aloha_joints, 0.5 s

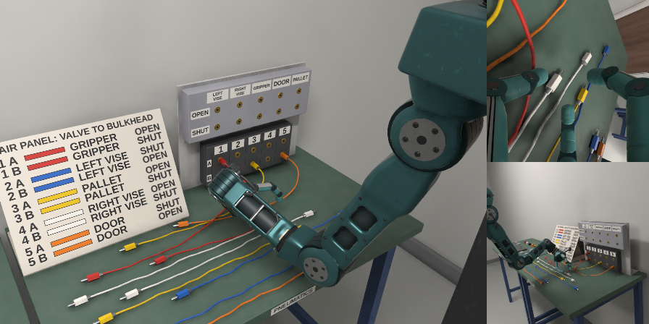R joints -21 15 93 -39 -83 150, 499 -34 47, 0 -83 -56, -87 -28 41, 53, tips 0 -35 152, 30 17 152, -30 18 152. Torso joints 705. Base. Camera -265 531 739, 74 -45 -50, -50 -86 5
[-0.366, 0.265, 1.619, -0.677, -1.446, 2.617, 0.36, 0.000, -0.035, 0.152, 0.030, 0.017, 0.152, -0.030, 0.018, 0.152, 0.705, 0.000, 0.000, 0.000]

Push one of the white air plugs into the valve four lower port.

[-0.371, 0.266, 1.610, -0.680, -1.445, 2.627, 0.32, 0.000, -0.030, 0.152, 0.026, 0.015, 0.152, -0.026, 0.016, 0.152, 0.705, 0.000, 0.000, 0.000]
